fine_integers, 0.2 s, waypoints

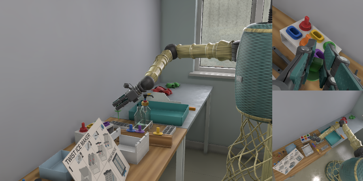R 837 -253 1023, 79 -12 -60, -14 -99 1, 17. Camera 908 1301 1545, -12 -96 -27, -99 12 -1
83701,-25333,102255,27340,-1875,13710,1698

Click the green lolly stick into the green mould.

87546,-27831,101672,26431,-4037,13373,0
